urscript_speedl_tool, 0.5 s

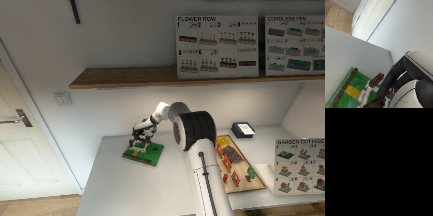R -128 713 702, -2 100 1, -94 -2 34, 3, tips 24 48 154, 26 80 156, 9 64 89, -14 60 80, -31 59 73. Base. Camera 823, 0 54 84, 100 0 0

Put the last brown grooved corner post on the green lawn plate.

speedl(in_tool([0.000, -0.001, 0.033, 0.00, 0.00, 0.00]), a=5)
rq_move(255)
set_thumb([0.000, 0.000, 0.000])
set_index([0.000, 0.000, 0.000])
set_middle([0.000, 0.000, 0.000])
set_ring([0.000, 0.000, 0.000])
set_little([0.000, 0.000, 0.000])
set_base([0.000, 0.000, 0.000])
